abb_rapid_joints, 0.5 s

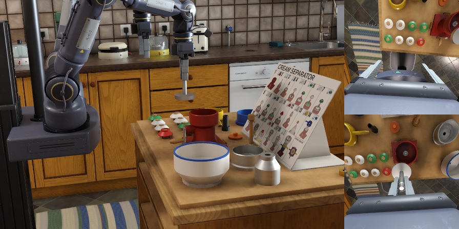R joints 2 24 18 89 -27 76 24, 473 -191 1048, -1 0 -100, 0 -100 0, 15. L joints -36 18 1 95 -17 80 42, 374 51 1107, 0 0 -100, 0 -100 0, 110. Torso joints 509. Base. Camera 106 -1705 1328, 20 95 -26, 98 -22 -4
T_ROB_R: MoveAbsJ [1.7,23.6,17.7,89.0,-27.2,76.0,23.5], vmax, fine, tool0;
T_ROB_R: g_MoveTo 14.5;
T_ROB_L: MoveAbsJ [-35.8,17.6,1.4,94.9,-16.5,80.4,41.8], vmax, fine, tool0;
T_ROB_L: g_MoveTo 110.0;
Set_torso [508.7];
Set_base [0.0,0.0,0.0];

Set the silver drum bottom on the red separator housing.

T_ROB_R: MoveAbsJ [4.0,34.0,15.1,78.7,-29.7,74.0,18.7], vmax, fine, tool0;
T_ROB_R: g_MoveTo 8.1;
T_ROB_L: MoveAbsJ [-35.9,17.5,1.4,95.0,-16.5,80.4,41.9], vmax, fine, tool0;
